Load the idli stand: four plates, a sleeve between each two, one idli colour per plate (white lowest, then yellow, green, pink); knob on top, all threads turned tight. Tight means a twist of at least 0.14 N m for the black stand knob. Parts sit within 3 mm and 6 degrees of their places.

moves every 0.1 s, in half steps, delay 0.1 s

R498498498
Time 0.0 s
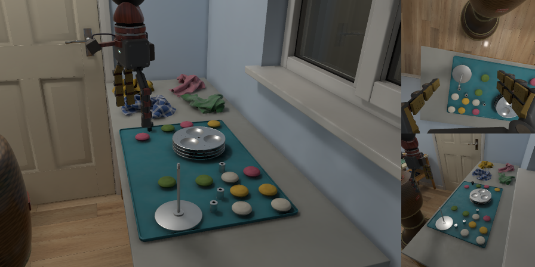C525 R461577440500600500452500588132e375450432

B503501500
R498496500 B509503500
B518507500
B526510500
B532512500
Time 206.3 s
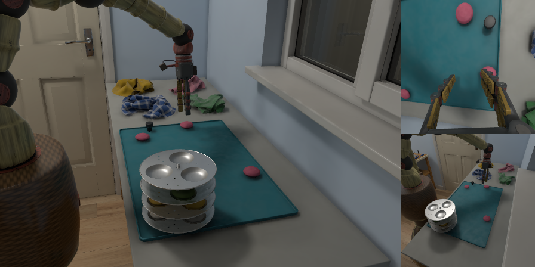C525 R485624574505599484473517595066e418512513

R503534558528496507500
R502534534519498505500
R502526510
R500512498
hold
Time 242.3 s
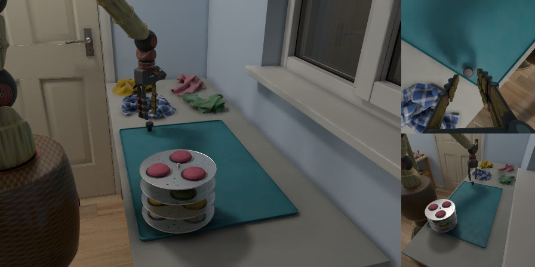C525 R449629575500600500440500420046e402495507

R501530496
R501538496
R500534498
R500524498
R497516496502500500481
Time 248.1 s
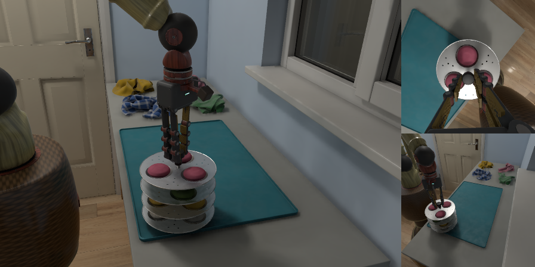C525 R486599441500600501440500420030e398475452

hold
hold
hold
hold
hold
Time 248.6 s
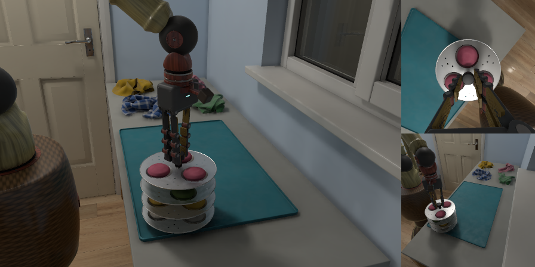C525 R486600441500600501440500420030e399476452

R496500501
R496502501500502498500
R496502501500516500500
R498502500500538500500
R498502500500568500500
R498502500500594500500
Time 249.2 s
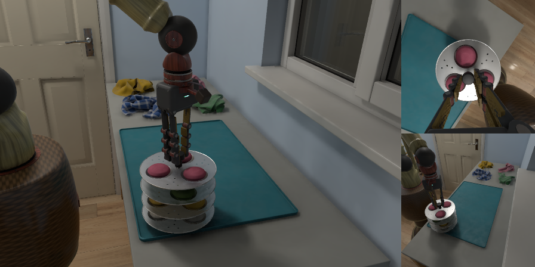C525 R486601442500600500430500429030e399476452

R498502500500606500500
R498502500500608500500
R498502498500608500500
R498502498502610500500
R498502498500610500500
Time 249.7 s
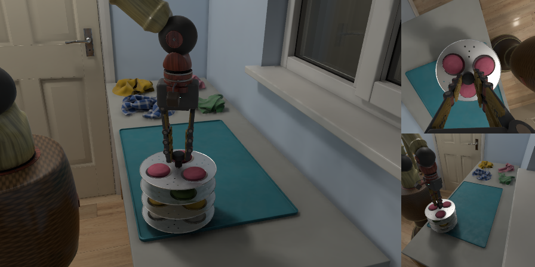C525 R486601442500600500401500512030e399475452

R498502498500608500500
R498502498500608500500
R498502498500610500500
R498502498500610500500
R498502498500608500500
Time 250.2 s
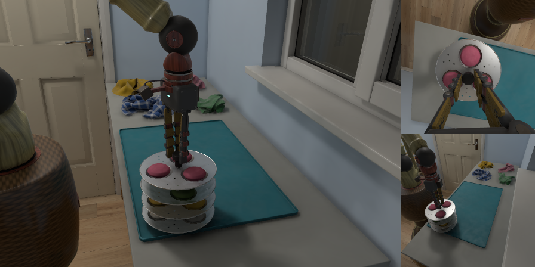C525 R486601441500600500456500590030e399475452

R498502498500608500500
R498502498500610500500
R496502499500610498500e500508500
R496502499500608498500
R496502499500608500500
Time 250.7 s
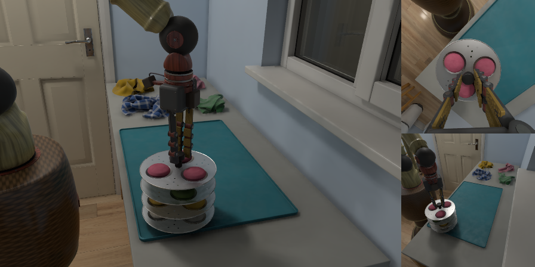C525 R486601441500600500551500586030e399475452

R496502499500610500500
R496502499500610500500
R496502499500608500500
R496502499500608500500
R496502499500610500500
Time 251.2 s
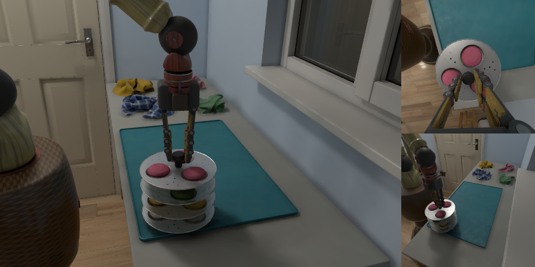C525 R486601441500600500600500506030e399475452

R496502499500610500500
R496502499500608500500
R496502499500608500500
R496504501500604500510
R496504501500584500500
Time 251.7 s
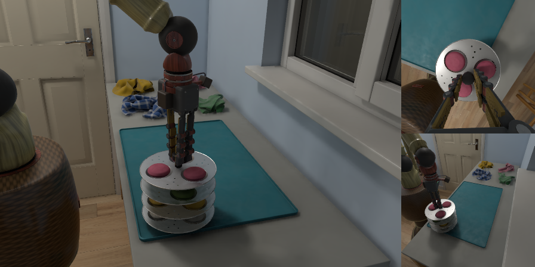C525 R486601441500600500560500420030e399475452

R496502499500556500500
R496502499500530500500
R498500500
hold
hold
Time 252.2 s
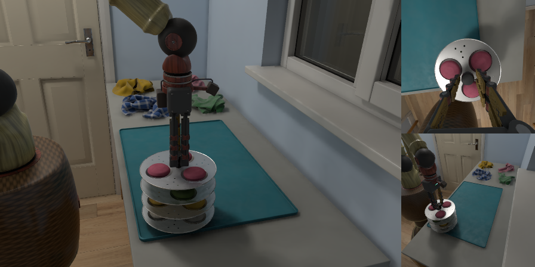C525 R486602441500600500519500402040e399475452

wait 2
R498496500500498500500
R500496500500494500500
R500496500500478500500
R498498500500460500500
R496498501500430500500
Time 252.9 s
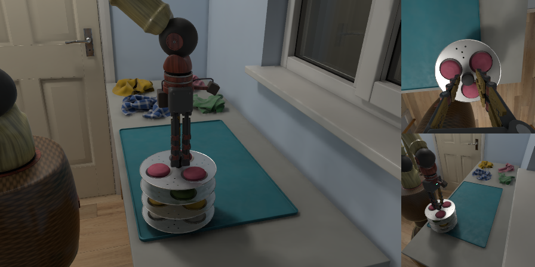C525 R486602441500600500526500403040e400475452

R496496501500404500500
R498496500500392500500
R498496500500390500500
R498498500500388500500
R496496501500388500500
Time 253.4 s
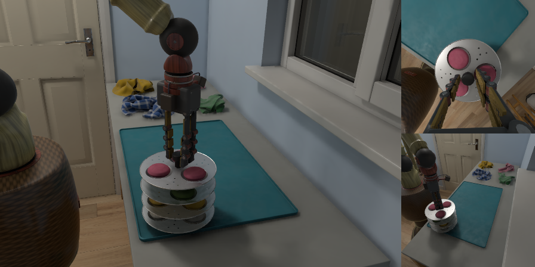C525 R486602441499600500589501454040e400475452

R496496501500390500500
R498496500500390500500
R498498500500390500500
R498498500500390500500
R498496500500388500500
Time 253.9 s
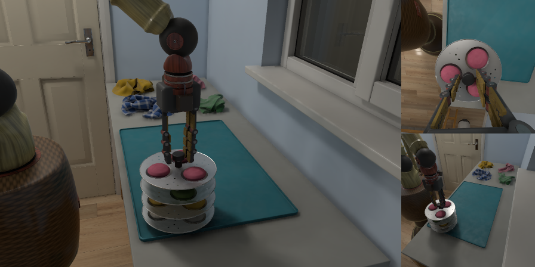C525 R486602441499600499586501552040e400475452

R498496498500388500500
R498496498500390500500
R498498500500390500500
R496498501500390500500
R496498501500388500500
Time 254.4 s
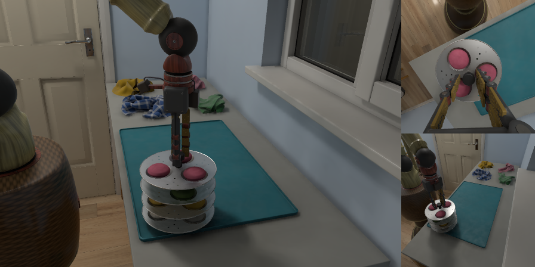C525 R486602441500600500501500600040e400475452

R498496500500388500500
R498496500500390500500
R496496501500390500500
R496498501500390500500
R498498500500388500500
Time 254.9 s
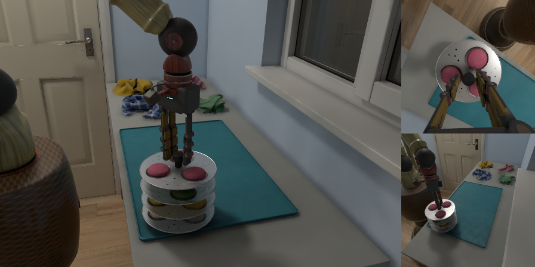C525 R486601441500600500415500553040e400474452

R498498500500388500500
R498496500500390500500
R496496501500390500500
R496496501500390498500
R498496500500394498487
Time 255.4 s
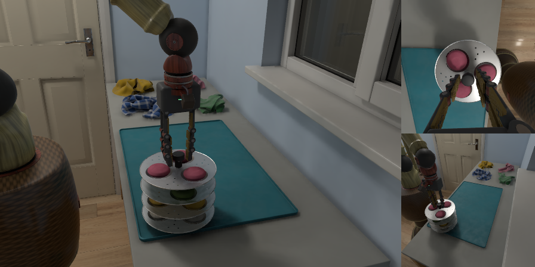C525 R486602441500600500410500456040e400474452

R498496500500416500500
R498496500500444500500
hold
R496496501500504500500
R496498501500548500500
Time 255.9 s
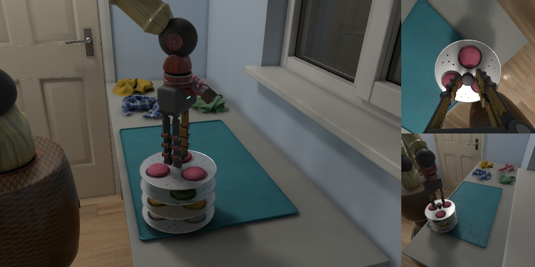C525 R486602441500600500455500411037e400474452

R498498500500586500500
R498498498500604500495
R498498498500606500500
R498498498500606500500
R498498498500606500500
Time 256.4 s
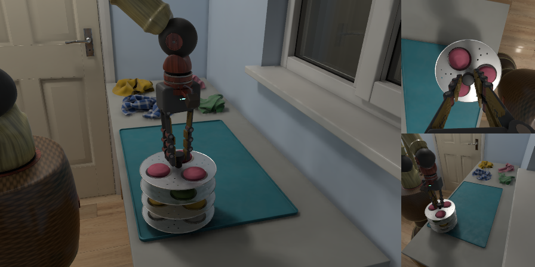C525 R486602441500600500407500462030e400474452

R496498499500606500500
R496498499500606500500
R498498498500606500500
R498498498500606500500
R498498498500606500500
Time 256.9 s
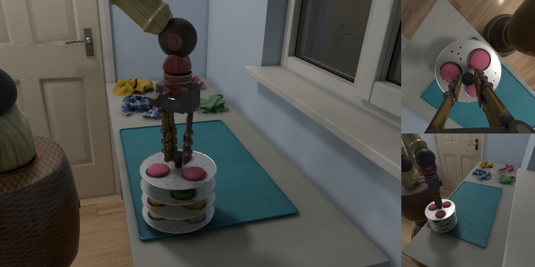C525 R486602441500600500417500555030e400474452

R498498498500606500500
R498498500500606500500
R498498500500606500500
R498498498500606500500
R498498498500606500500
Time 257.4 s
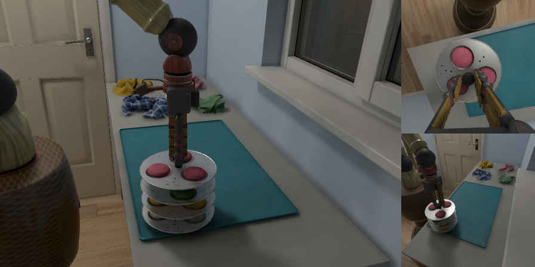C525 R486602441500600500499500600030e400474452

R498498498500606500500
R498498498500606500500
R498498498500606500500
R498498500500606500500
R498498498500606500500
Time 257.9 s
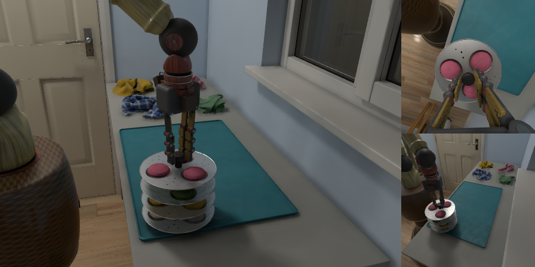C525 R486602441500600500582500557030e401474452

R498498498500606500500
R498498498500606500500
R498498498498606500500
R498498498498606500500
R498498498500606500500
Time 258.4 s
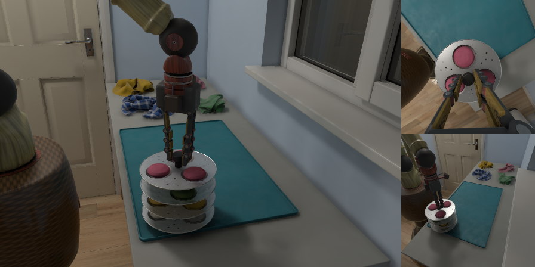C525 R486602441500600500593500464030e401473452

R498498498500606500500
R498498498500602500510
R498498498500580500500
R498498498500552500500
R498498498500526500500
